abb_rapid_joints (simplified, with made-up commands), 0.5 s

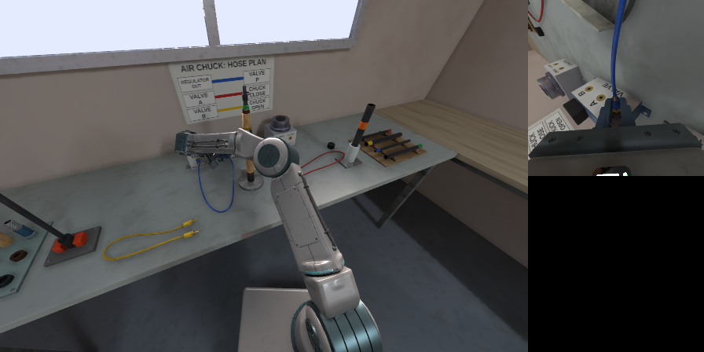R joints -18 56 52 67 -91 89 40, 662 339 55, 62 -44 -65, -30 64 -71, 14. Torso joints 283. Base. Camera 7 153 540, 73 2 -68, 3 -100 0
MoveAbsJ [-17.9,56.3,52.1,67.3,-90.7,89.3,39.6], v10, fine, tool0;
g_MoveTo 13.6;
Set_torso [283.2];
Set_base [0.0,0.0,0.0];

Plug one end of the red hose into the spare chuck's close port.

MoveAbsJ [-17.9,56.2,52.3,67.5,-90.2,89.8,39.6], v20, fine, tool0;
g_MoveTo 29.6;
Set_base [-0.9,0.0,0.1];
